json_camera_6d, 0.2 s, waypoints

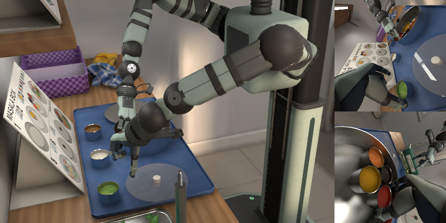R -135 70 1231, -25 89 38, 21 43 -88, 43, tips 12 1 104, 13 76 106, 5 38 53, -9 36 47. L -110 133 972, -18 91 37, 61 40 -69, 47, tips 12 2 105, 12 -80 105, 5 -36 63, -8 -34 55. Base. Camera 655, -4 -89 -44
{"right": {"position": [-0.135, 0.070, 1.231], "rotation": [0.947, 0.138, 0.291, 0.206, 0.434, -0.877], "gripper": 0.043, "thumb": [0.012, 0.001, 0.104], "index": [0.013, 0.076, 0.106], "middle": [0.005, 0.038, 0.053], "ring": [-0.009, 0.036, 0.047]}, "left": {"position": [-0.110, 0.133, 0.972], "rotation": [0.774, -0.099, 0.625, 0.606, 0.401, -0.687], "gripper": 0.047, "thumb": [0.012, 0.002, 0.105], "index": [0.012, -0.080, 0.105], "middle": [0.005, -0.036, 0.063], "ring": [-0.008, -0.034, 0.055]}, "base": [0.000, 0.000, 0.000]}

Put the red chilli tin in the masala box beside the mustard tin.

{"right": {"position": [-0.137, 0.040, 1.219], "rotation": [0.948, 0.142, 0.284, 0.198, 0.435, -0.878], "gripper": 0.047, "thumb": [0.012, -0.001, 0.104], "index": [0.013, 0.080, 0.105], "middle": [0.005, 0.038, 0.058], "ring": [-0.009, 0.034, 0.052]}, "left": {"position": [-0.120, 0.136, 0.972], "rotation": [0.815, -0.100, 0.571, 0.558, 0.400, -0.727], "gripper": 0.046, "thumb": [0.012, 0.002, 0.105], "index": [0.013, -0.080, 0.105], "middle": [0.005, -0.036, 0.062], "ring": [-0.008, -0.034, 0.056]}, "base": [0.000, -0.001, 0.000]}
